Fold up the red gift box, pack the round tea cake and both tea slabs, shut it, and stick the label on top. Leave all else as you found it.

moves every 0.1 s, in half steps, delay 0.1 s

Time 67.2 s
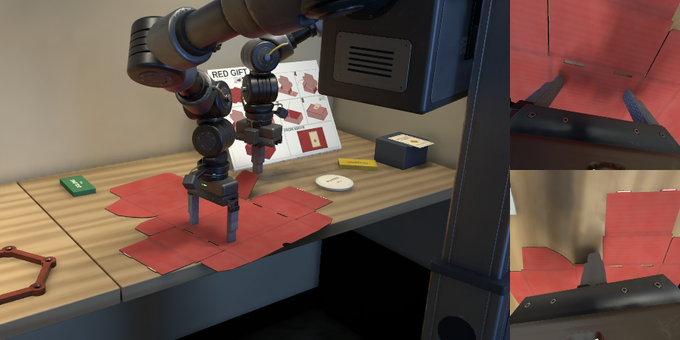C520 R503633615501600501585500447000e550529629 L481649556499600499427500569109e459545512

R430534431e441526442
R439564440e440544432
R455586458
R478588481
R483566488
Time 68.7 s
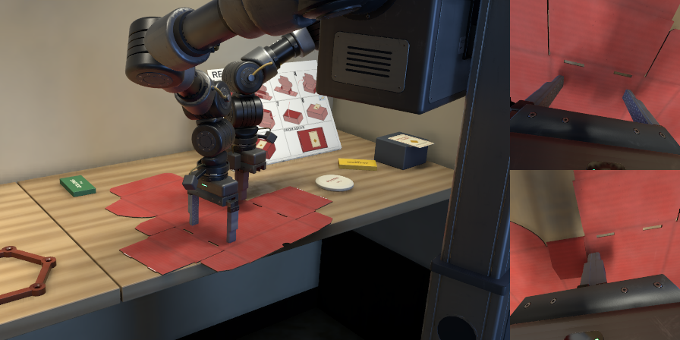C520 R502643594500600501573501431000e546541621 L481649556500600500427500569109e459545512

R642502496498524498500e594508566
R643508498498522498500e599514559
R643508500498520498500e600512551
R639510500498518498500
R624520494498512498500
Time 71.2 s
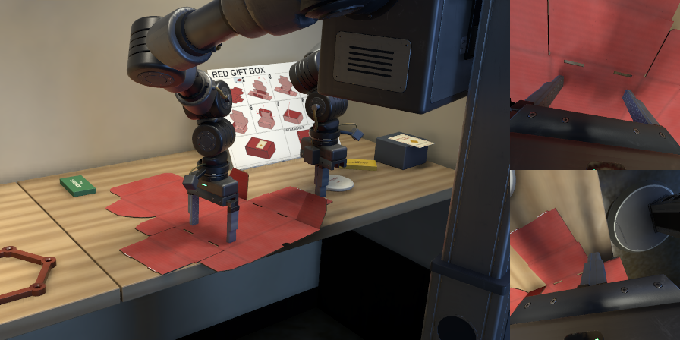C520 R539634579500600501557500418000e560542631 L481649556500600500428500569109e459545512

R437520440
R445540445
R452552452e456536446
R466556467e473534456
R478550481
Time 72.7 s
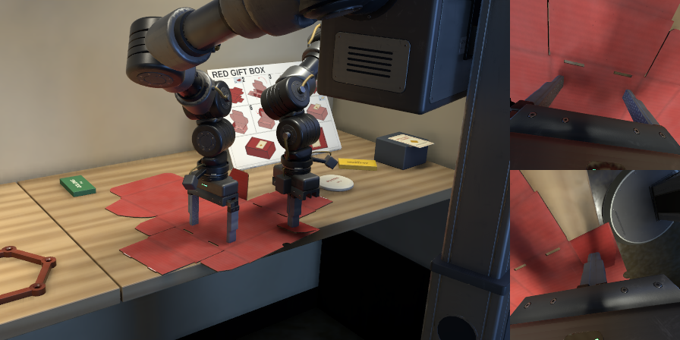C520 R526647565500600500557500418000e548552616 L481649556500600500428500569109e459545512

hold
R464496526500478500500
R432486546500458500540
R411486553500462500540
R411492547500482500540 L500518500502500500460
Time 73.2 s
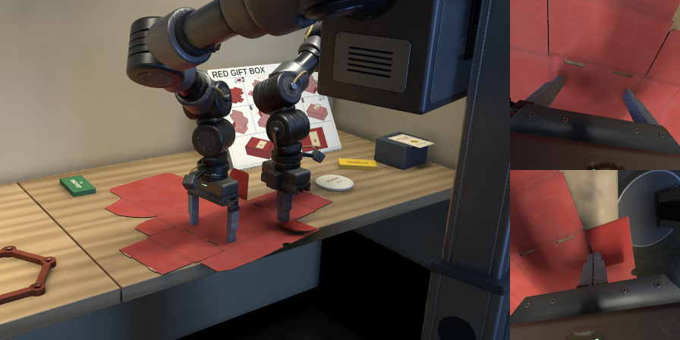C520 R516645571500600500571500430014e545547617 L481649556500600500428500569109e459545512

R414496542500496500540 L492494501502500500460e492488499
R421498538500500500540 L476470501500500500460
R446510525500500500540 L442462497500504500460
R479526509500500502540 L417472485500512500460
R498532500502500502538e498514488 L398490477500518500460
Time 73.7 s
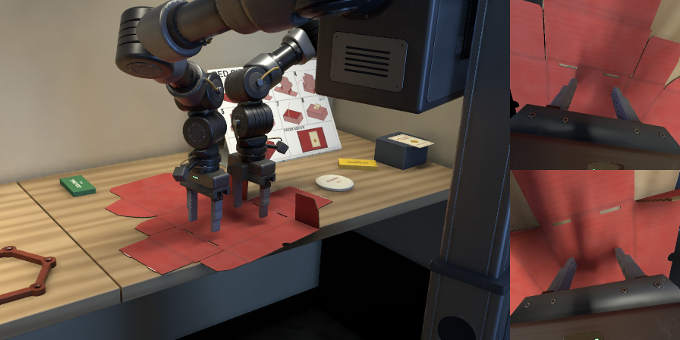C520 R501647578501600499573499431086e540545613 L472644555500600500430500571049e454539509

R500528498 L394496476500520500460
R500524500 L390500476500520500473
R500526500 L392504478502518500479
L396518477500514500500
L408530480500508500500
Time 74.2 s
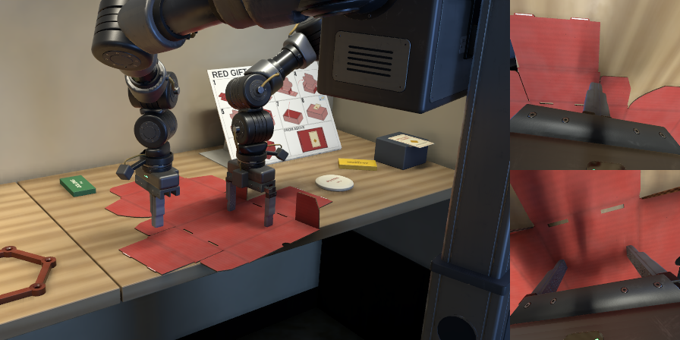C520 R501649578500600500573500431110e540546611 L447644549500600500442500581000e447536502

L448534495500504500500
L485528508
L508518517
L508512513
L507508511
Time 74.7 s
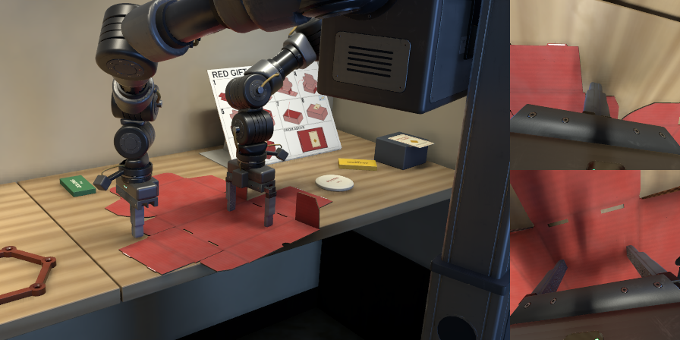C520 R501649578500600500573500431110e539546611 L442649550500600500443500582000e450540504

L507506511
R500526500 L505502511
L505500511
L503496508
L503492508
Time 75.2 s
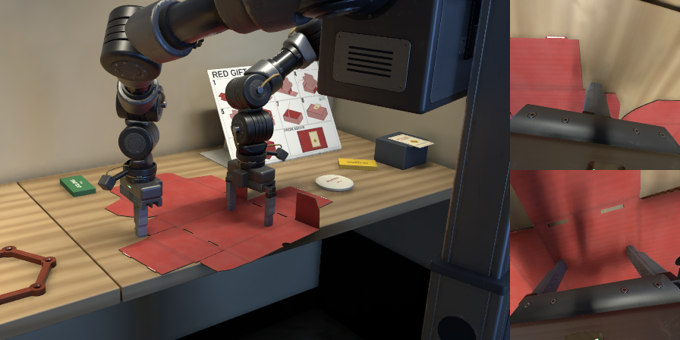C520 R501649578500600501573500431110e539546611 L443649551499600500443500582000e451540505

L503486508e494480503
L505478511e491476505
L508468515
L514460520
L521454529
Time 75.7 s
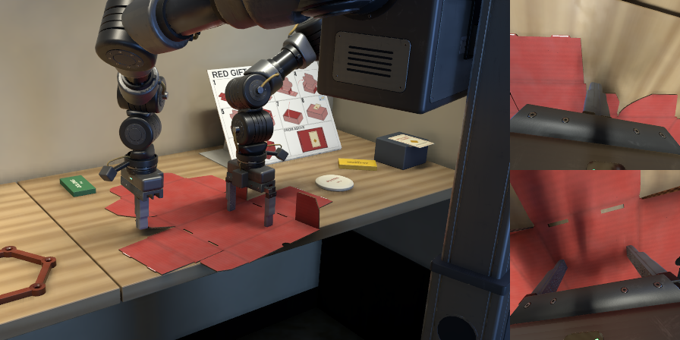C520 R501649578500600501573500431110e539546611 L444643552499600500443500582000e449535505

L529454538
L544460552
L554474563
L560500568
L556522568
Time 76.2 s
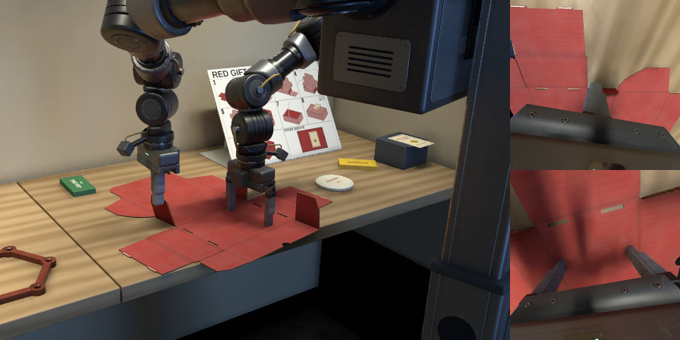C520 R501649578500600500573500431110e539546611 L454634563499600500443499582000e453530513

L553542559
L546554552
L532558536
L519552525
L506534513
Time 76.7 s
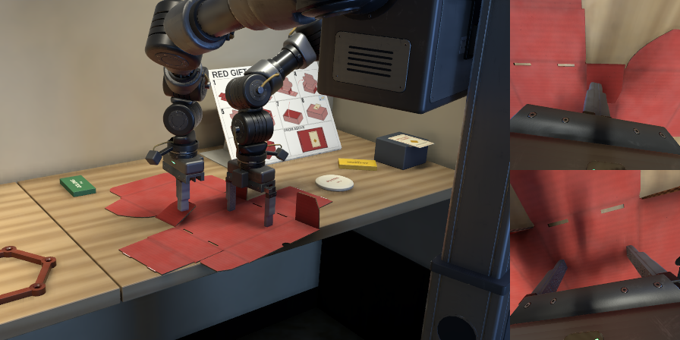C520 R501649578500600500573500431110e539546611 L464645573500600500443500582000e469540523

hold
L496506503
hold
hold
L496504501
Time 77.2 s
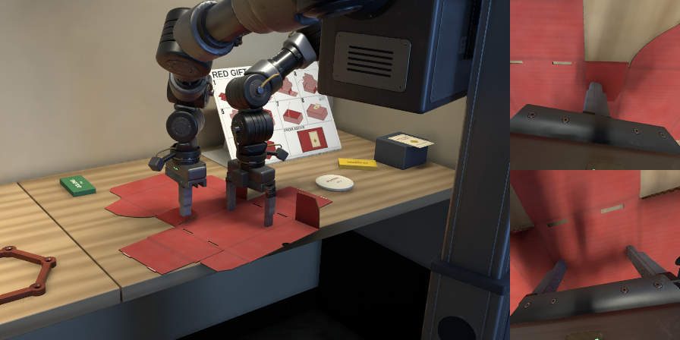C520 R501649578500600500573500431110e539546611 L465647574500600500443499582000e471542524

hold
hold
L494506501
L492508503
hold
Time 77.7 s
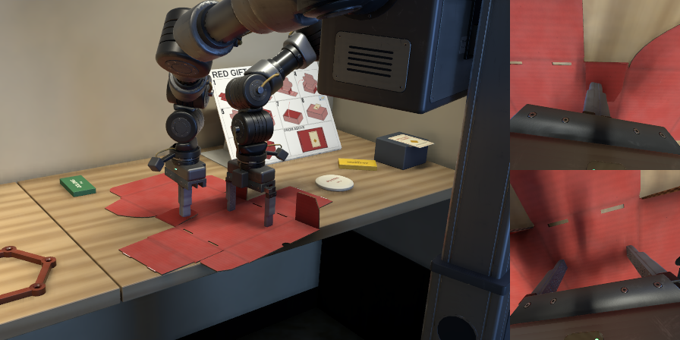C520 R501649578500600500573500431110e539546611 L464647574500600500443499582000e471542524

hold
hold
L518496468498480500500
L541482435498462500500e416500429
L543474403500456500500
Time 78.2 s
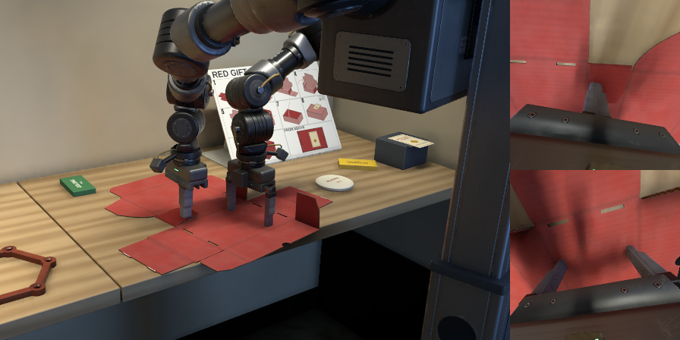C520 R501649578500600500573500431110e539546611 L468646568499600499434500575000e464542519

L527482382502466498500
L513496367500474498500
L510506358498478498500
L508508358498480498500e442512388
L508510360498480498500
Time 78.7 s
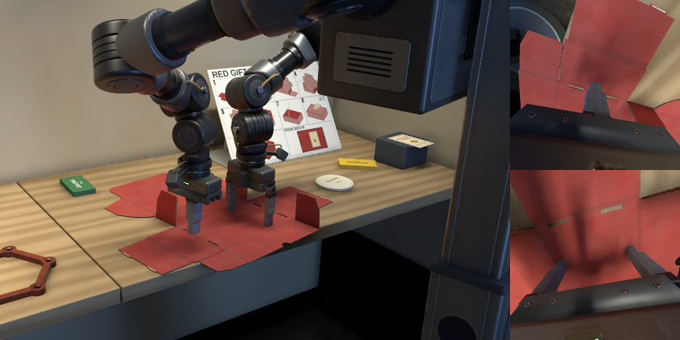C520 R501649578500600500573500431110e539546611 L473644537499600501419499558000e445545492

L511516368498484498500
L517528383
L518532420
L518532466
L515522506500500500500
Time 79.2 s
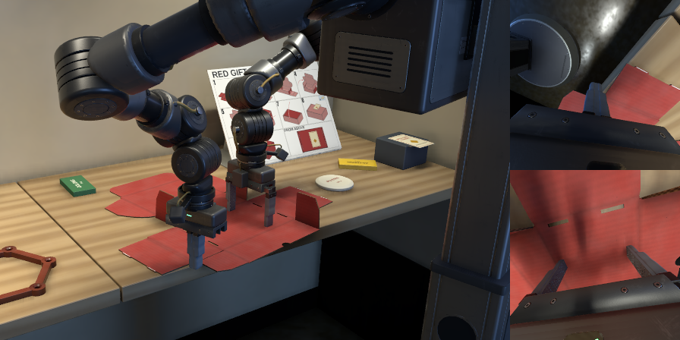C520 R501649578500600501573500431110e539546611 L477649514500600500415500552000e441550474

L510516515
L506508513
L505506511
L505502511
L505502511
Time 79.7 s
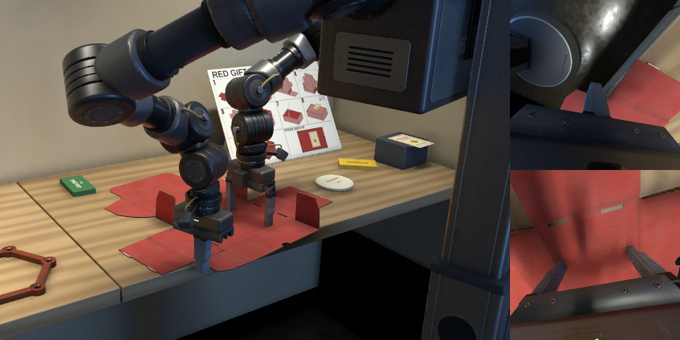C520 R501649578500600501573500431110e539546611 L480651516499600500415499552000e443552477

L503498508
L503494508
L503486508
L503480510
L506472513e492480513
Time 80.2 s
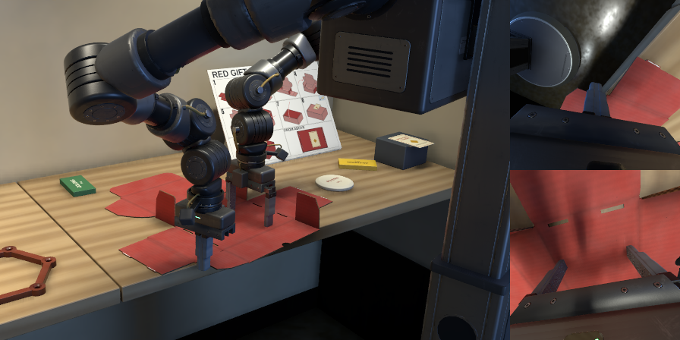C520 R501649578500600501573500431110e539546611 L480648516499600500415499552000e442551478

L510462517
L517454524
L524450531
L537456545e507470555
L549464557e520466579
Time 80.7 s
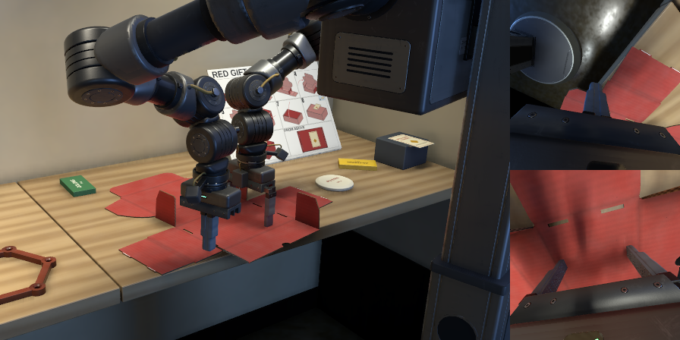C520 R501649578500600501573500431110e539546611 L484638520499600499415499552000e442545485

L558484568e533480587
L558508568e545504578
L552530563e550524565
L549548557
L539556545
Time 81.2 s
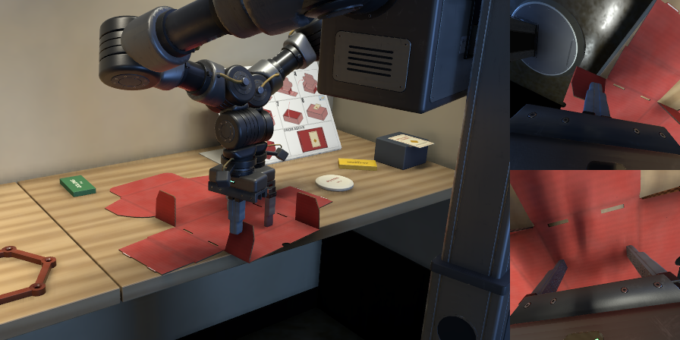C520 R501649578500600500573500431110e539546611 L497640535499600500415500552000e452546503

L526556532
L512542518
L503524508
hold
hold
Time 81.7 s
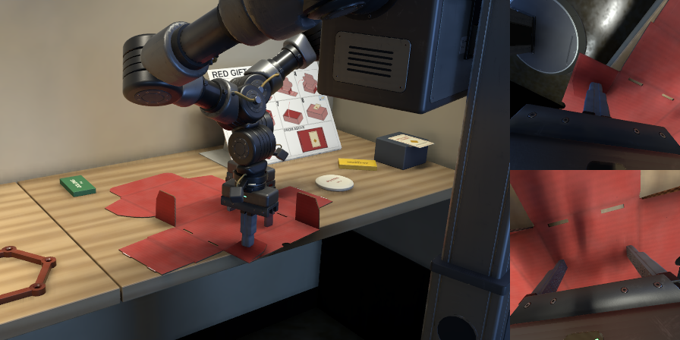C520 R501649578500600501573500431110e539546611 L501647539499600500415499552000e458551506

L526502473500518498500
L547498444500534500500
L539494416500534500500
L507488416500524500500e474498468
L476490436e464488463
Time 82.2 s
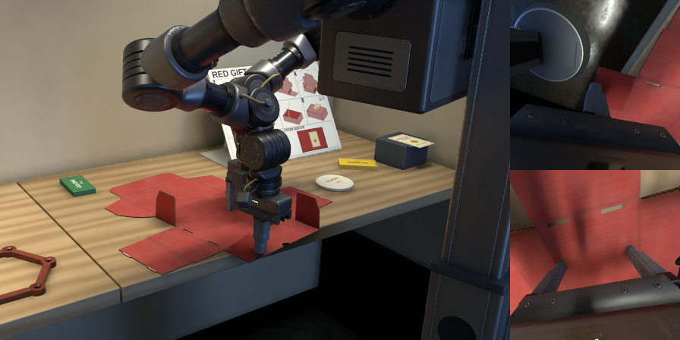C520 R501649578500600500573500431110e539546611 L508646526499600501426499567000e456553502

L464492467
L469480494
L477466507
L482456516
L475456523
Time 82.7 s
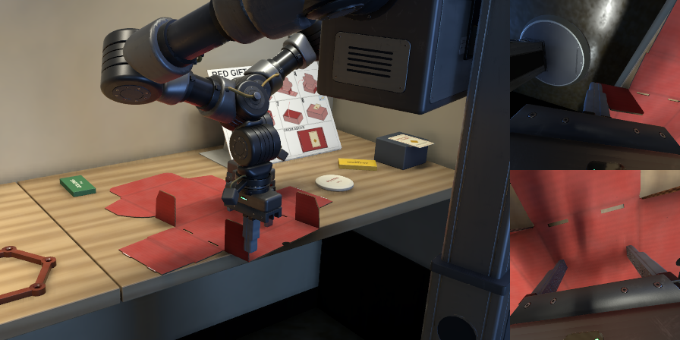C520 R501649578500600500573500431110e539546611 L502640522500600501427499568000e450547499

L466456532
L454456543
L443466553
L436476560
L436494560
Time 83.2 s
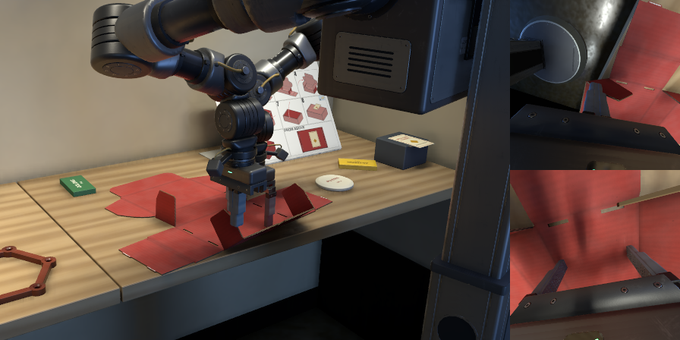C520 R501649578500600500573500431110e539546611 L492630531500600500427500569000e446537500

L438508559e497482506
L448518548
R500518500 L461524537
R496480498 L477522521
R491434493 L489520511
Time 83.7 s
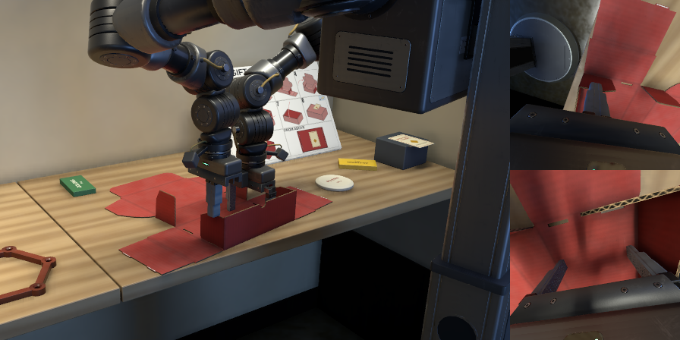C520 R502648578500600500573500431110e539546612 L482632541500600500427500569000e446535501

R485390490
R490380485e481424520
R501410458e474438501
R511452433e461456475
R508516438e467498461
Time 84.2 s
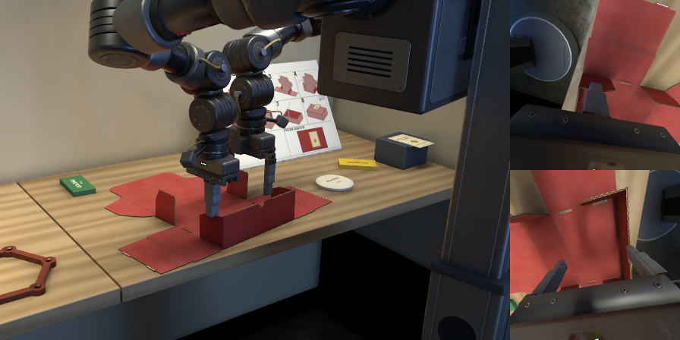C520 R501626570499600500573501431110e534532613 L482632541500600500427500569000e446535501

R496566469e486538464
R488596500e506570470
R484598514
R488580515 L496518501500500502500
R491558509
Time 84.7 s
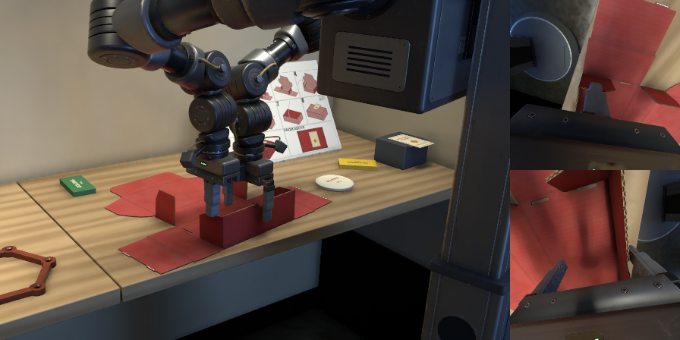C520 R499644567500600500572500431110e534544606 L482632541501600500427501569000e446535501

R496538503
R498528502
R498522502
R498524502
R498524502
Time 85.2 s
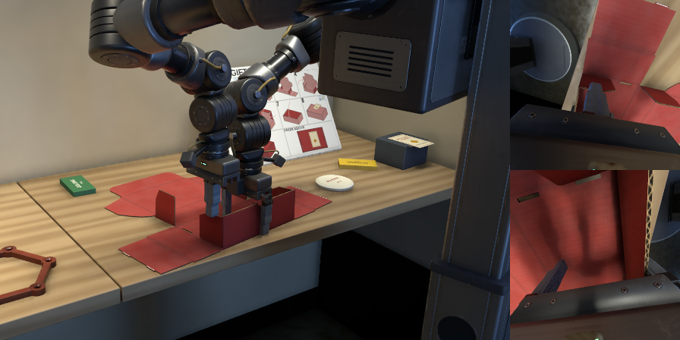C520 R499649567498600502572503431109e534547604 L482632541500600500427500569000e446535501

hold
hold
L482490514500500500540
L466466528500500500540
L439462553500500500540
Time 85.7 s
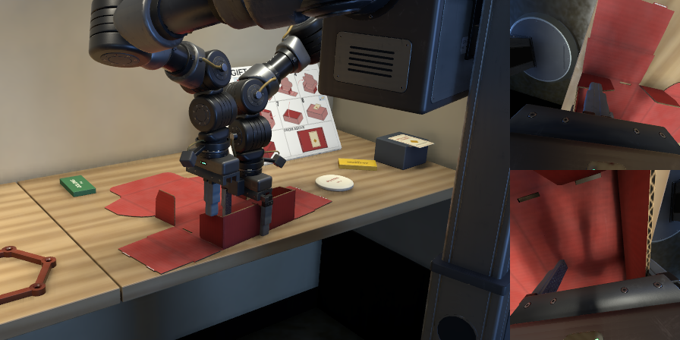C520 R499649567498600502573503431109e534547604 L480629543500600500427500569005e445533501

L425478569500500500540
L413492582500500500540
L411500583500500500540e523480541
L411504583
L416512576
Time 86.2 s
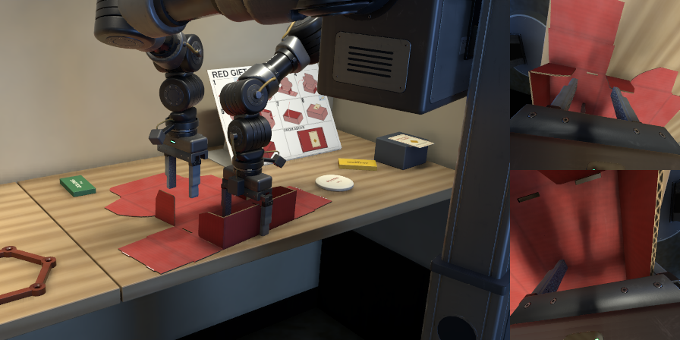C520 R499649567498600502573503431109e534547604 L461626561500600500427500569074e449528509

L441538555
L468562528
L496554503
L507526489
L516500482
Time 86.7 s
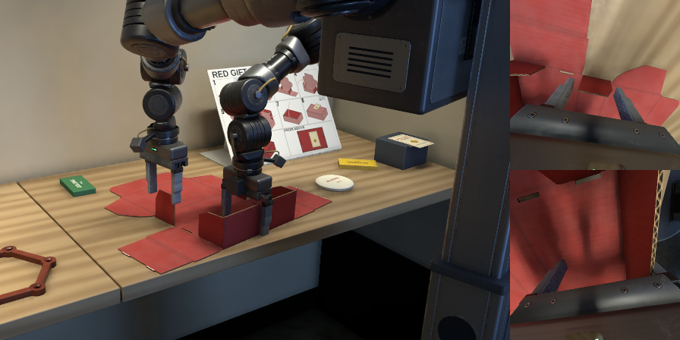C520 R499649567498600502573503431109e534547604 L454634567500600500427500569074e456533515

L523488479500500500491
L528484473
L532484468498500498480
L537490460493500493500
L544498455488502486490
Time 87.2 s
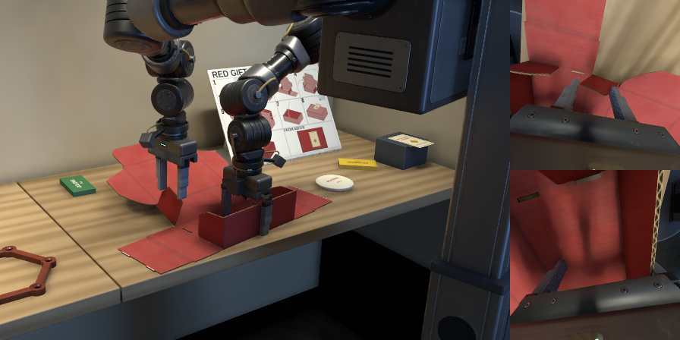C520 R499649567498600502573503431109e534547604 L460629561499600502427498568056e449530509

L546506455482502482500
L546516453478500479500e507510505
L544526455478500481500e511516505
L540532457482500484500e510522503
L535536462
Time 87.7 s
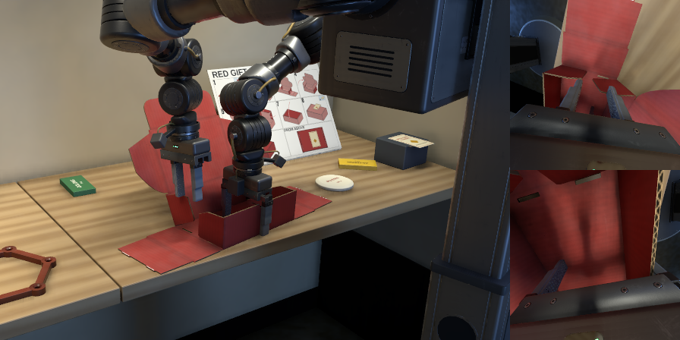C520 R499649567498600502573503431109e534547604 L471629551510599490428514568045e449531508

L526536471
L514534482503500504500
L505528491511500511500
L498520498511500511500
hold
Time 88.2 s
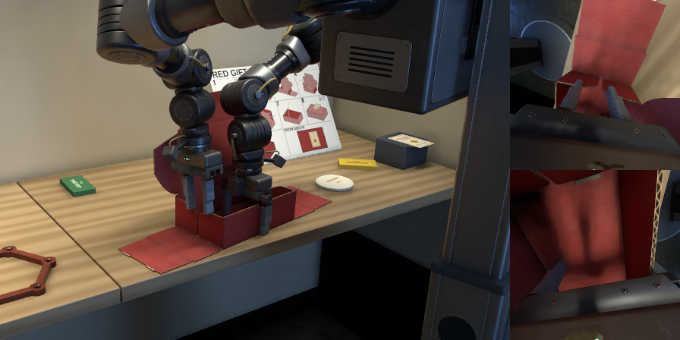C520 R499649567498600502573503431109e534547604 L475632548506600495428508569045e448534504

hold
hold
R500478502
R499430504e494452528
R498388504e491424537
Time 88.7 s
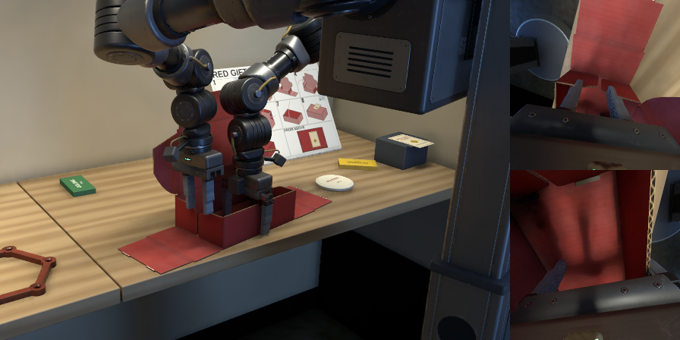C520 R499644568499600501573501431110e534544606 L475632548507600495428508569044e447534504

R507380509498498498475e495418540 L499518496
R528408534498482498500
R552442565498462498460
R573472594498444498460
R585486606500434498460
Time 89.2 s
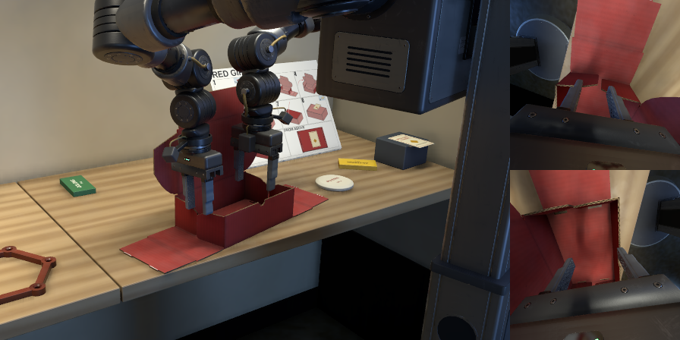C520 R507625578500600500585500448064e541529621 L475632548507600495428508569045e447534504

R589492608500432498460e594466585
R589494606500430500460e603464580
R582502601498430500465e600468567
R574512596500428500500e596480555
R560524584500428498500
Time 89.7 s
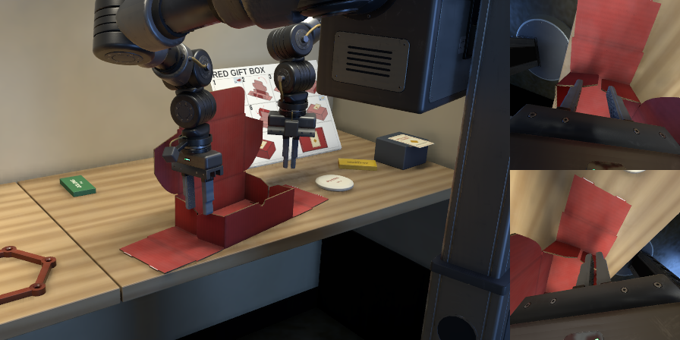C520 R528625602500600500600500503000e564522639 L475632548506600495428508569045e447534504

R549534575500426500500
R542542568500426500500
R542546566500426500500
R536550563500430500500e549524510
R533558559500438500500e544534506
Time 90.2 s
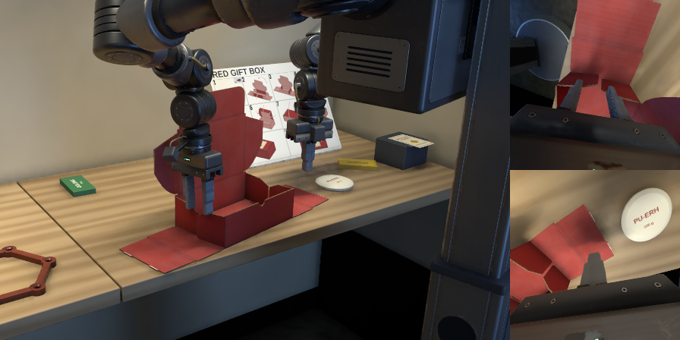C520 R539634619500600500581500559000e578524644 L475632548506600495428508569045e447534504

R528572550500460500500e531546498
R520580537e513548492
R506566517
R494542499
R487520490
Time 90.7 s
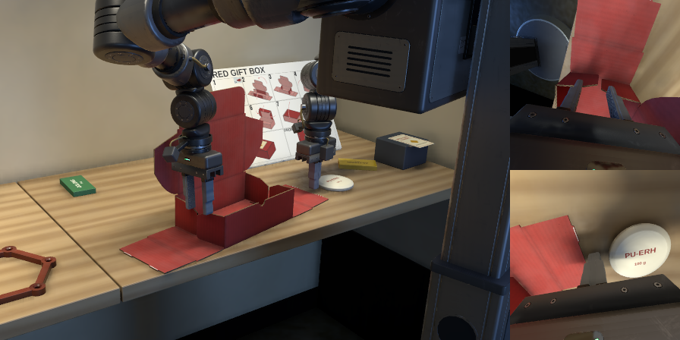C520 R543649626500600500569500572000e581534642 L475632548506600495428508569045e447534504

R487510490
R487504490
R487504490
R485504488
R487504490
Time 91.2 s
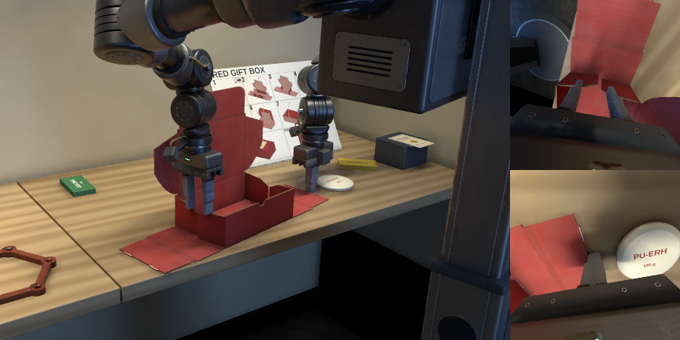C520 R541650624500600501569499572000e579535641 L475632548506600495428508569045e447534504

R489500491
R489496491
R489490491
R487484490
R487480490
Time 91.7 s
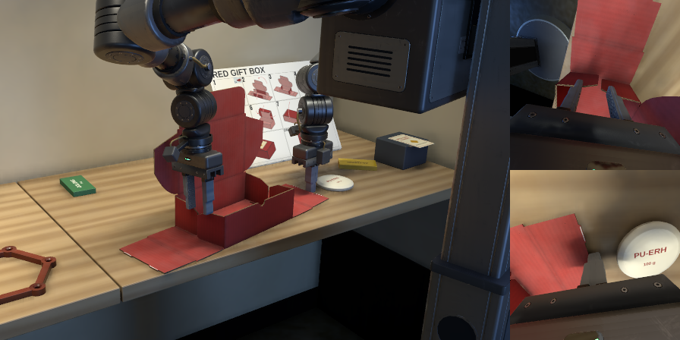C520 R541648624501600501569498572000e579534641 L475632548506600495428508569044e447534504

R487478490
R491484495
R491492495
hold
hold
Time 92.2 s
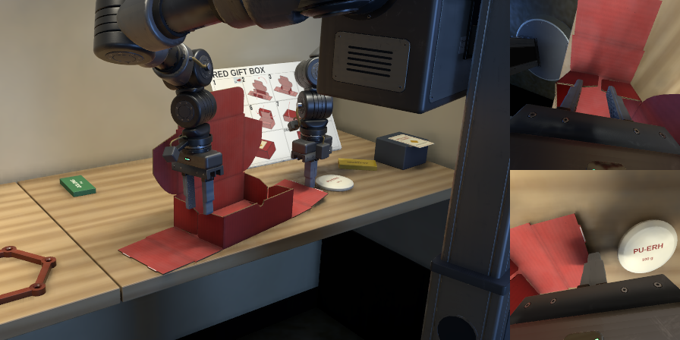C520 R540645623501600501569499572000e579532642 L475632548506600495428508569045e447534504

R487482492498498502500
R479464489
R470450480
R464450469
R457458458
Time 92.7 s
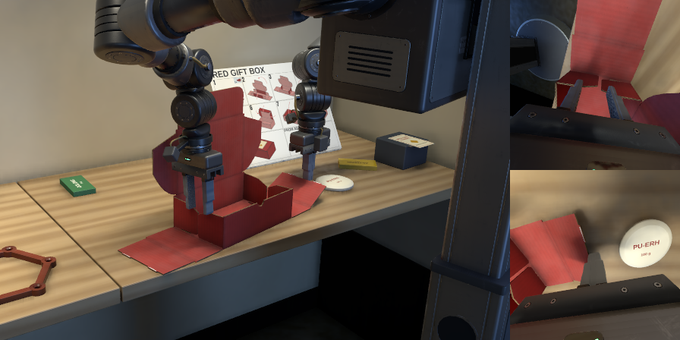C520 R537638620501600501569499573000e577528642 L475632548506600495428508569045e447534504

R448472449e449486486
R443498442
R445528445
R470562470
R494584497
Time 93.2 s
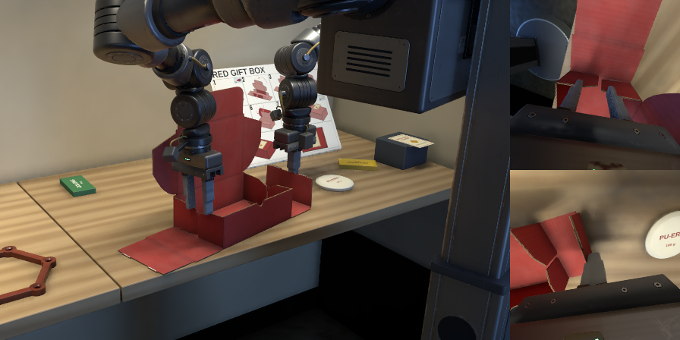C520 R527638609500600500568500573000e565530637 L475632548507600495428508569045e447534504

R507572509
R500538502
R492498497
R491478495
R489466493
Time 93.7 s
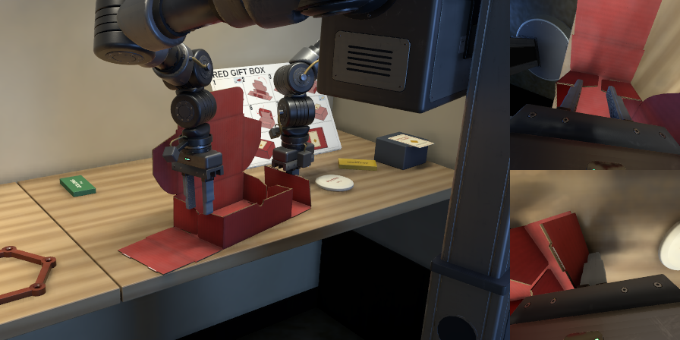C520 R528646610500600500569500573000e565535636 L475632548506600495428508569045e447534504

R487460490
R482454484503500504500
R476452479507500509500e486468502
R468450470510500513500
R462450463514500516500
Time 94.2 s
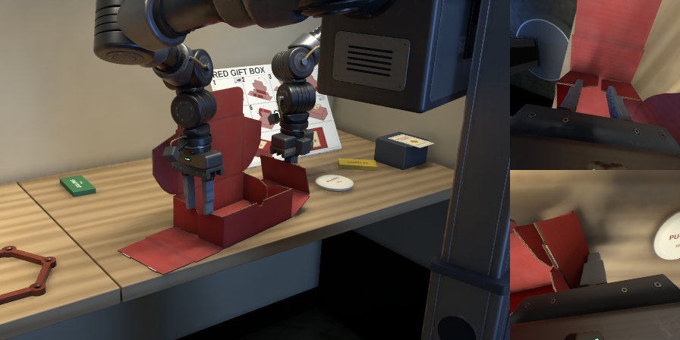C520 R525635607496600505569499573000e563529637 L475632548506600495428508569045e447534504

R457452456516500520500
R453456454519500523510
R453462454521500525500
R457470458523500525532
R468482470520500521500
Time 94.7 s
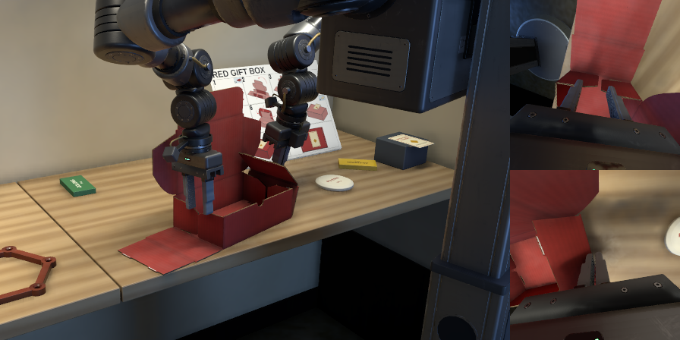C520 R515625597478595521569500573019e551526630 L475632548506600495428508569045e447534504

R480494481514500516536
R489500491511500511500
R491504493509500511534
R489516491507500507500
R487530490504500502509
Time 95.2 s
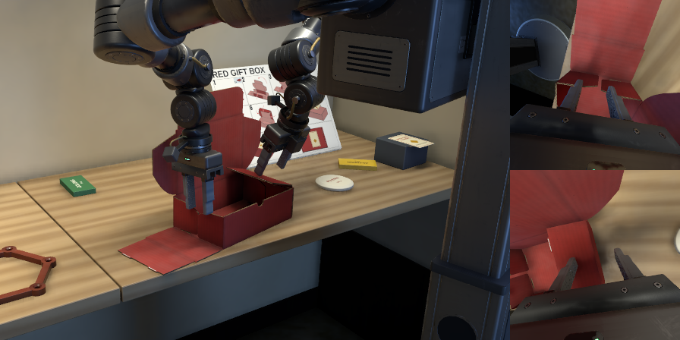C520 R512625593468590530569500573079e545530624 L475632548506600495428508569045e447534504

R489546493e494530485
R491558495500498500475
R494560497
R498556500500500500468
R503548504
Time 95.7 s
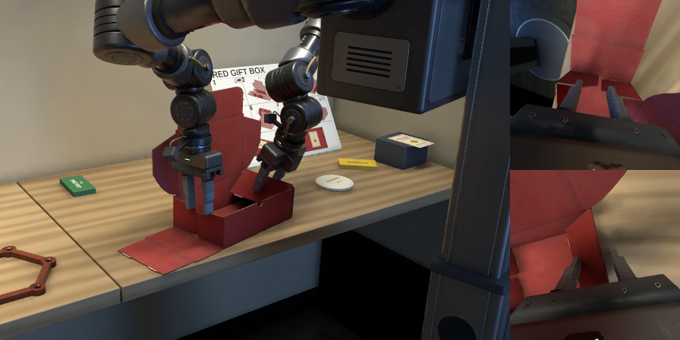C520 R510637591467590530568500573040e545538622 L475632548506600495428508569045e447534504

R507542509500500498468
R509532511
R511526511e523518511
R505522507e521522507
R505518507500502498496e520522505
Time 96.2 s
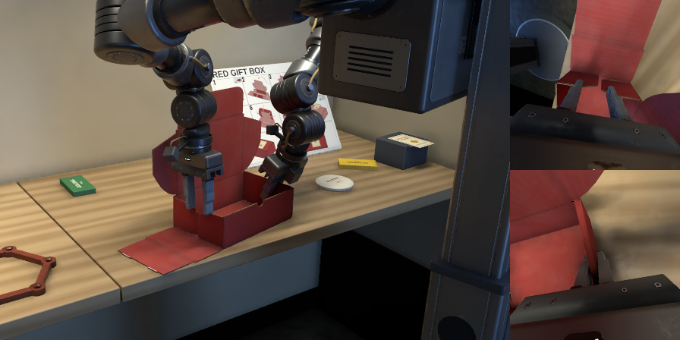C520 R511643593467589530568501573011e550543623 L475632548506600495428508569045e447534504

R503516506e512516502
R503518506e504514497
R503520506e502510496
R501524506e502510496
R501526504e505514495
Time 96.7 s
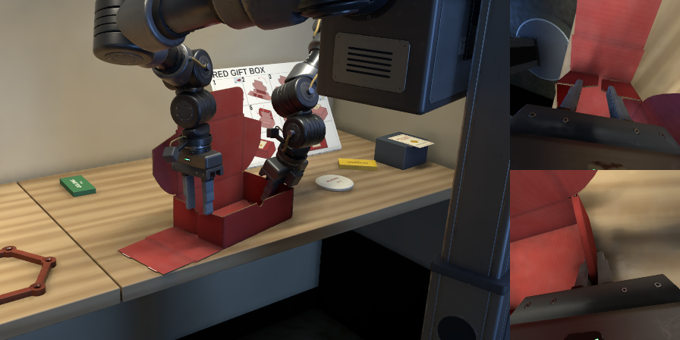C520 R512644593466589530568501574009e551545623 L475632548506600495428508569045e447534504

R503530504
R503532504
R503536504
R503536506
R501536506
